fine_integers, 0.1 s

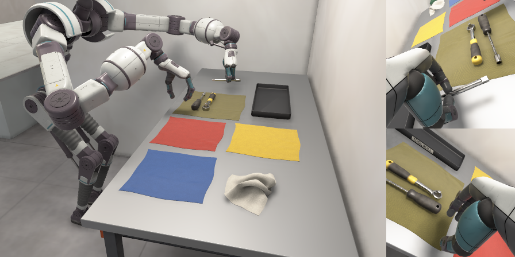R 655 -163 942, 0 0 -100, 100 2 0, 45, tips 21 26 153, 30 91 155, 6 91 154. L 829 172 915, 2 -1 -100, -33 95 -2, 0, tips 23 -44 133, 27 -69 135, 9 -56 79. Base. Camera 1040 -1446 1435, -22 87 -44, 97 24 0
65533,-16344,94238,-21983,-22359,-13,4457,2103,2579,15286,2980,9058,15458,553,9092,15425,82923,17202,91457,-5175,30834,-242,0,2336,-4378,13280,2733,-6928,13468,851,-5561,7863,0,0,0

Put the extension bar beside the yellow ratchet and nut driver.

65533,-16336,94243,-21992,-22365,-7,4491,2127,2637,15288,2977,9067,15456,557,9101,15421,81985,15598,91492,-7253,30233,-510,0,2452,-5038,12995,2806,-6396,13212,852,-5564,7853,-2,1,1
